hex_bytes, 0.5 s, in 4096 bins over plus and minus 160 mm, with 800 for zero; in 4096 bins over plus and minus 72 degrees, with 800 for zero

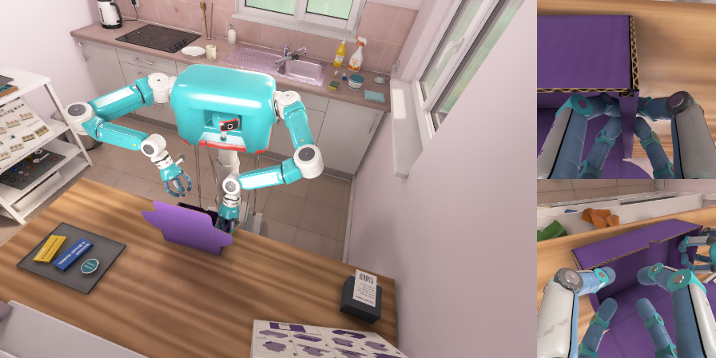R -269 830 696, 44 86 -27, 29 -42 -86, 33, tips 0 -23 123, 23 0 123, 0 23 123, -23 0 123. L -84 922 579, -11 91 -40, 85 30 44, 12, tips 0 14 119, 11 0 118, 0 -11 119, -15 0 120. Base. Camera 1840, 7 72 69, 100 -10 0

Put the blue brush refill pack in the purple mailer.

4AF54D5CA9826FB7F69D480079D80085680080080085980179E8008017507FE83B7F97F67EFE848008A58579237F38CE7F36E98CB6D97F38B4800800800
